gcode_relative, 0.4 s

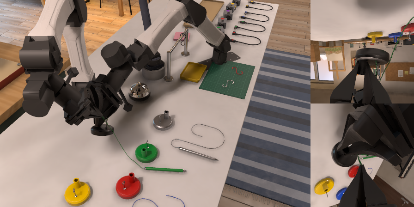R 292 -329 156, 31 53 -79, 9 81 58, 2. L 263 -327 98, 47 -82 -34, 88 40 25, 16. Camera 905 -460 714, -67 34 -66, 47 88 -3

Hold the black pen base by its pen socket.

T1 G91 G1 X-21.9 Y-10.6 Z-35.6 A8.1 B4.3 C-0.2 S2.0
T2 G91 G1 X-34.5 Y2.2 Z-7.4 A10.0 B12.8 C-8.5 S6.0
